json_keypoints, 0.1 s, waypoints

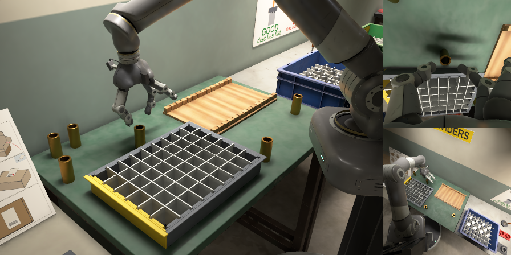R 654 -143 972, -7 -7 -99, -61 -78 10, 51, tips 0 -38 176, 30 125 157, 0 36 178, -30 124 157. Base. Camera 433 822 1501, 5 -86 -51, -100 -7 2
{"arm": {"points": [662.0, -134.1, 1091.2, 675.5, -115.1, 968.2, 631.9, -171.1, 975.4], "thumb": [0.0, -38.5, 176.0], "index": [30.3, 124.6, 156.9], "middle": [0.0, 36.2, 177.7], "ring": [-30.3, 124.4, 156.8]}, "base": [0.0, 0.0, 0.000]}

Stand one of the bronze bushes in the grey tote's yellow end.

{"arm": {"points": [664.1, -135.1, 1090.1, 677.0, -115.2, 967.2, 633.3, -171.2, 974.3], "thumb": [0.0, -38.6, 175.9], "index": [30.3, 124.5, 157.0], "middle": [0.0, 35.5, 177.6], "ring": [-30.3, 123.5, 157.2]}, "base": [1.2, 0.0, 0.000]}
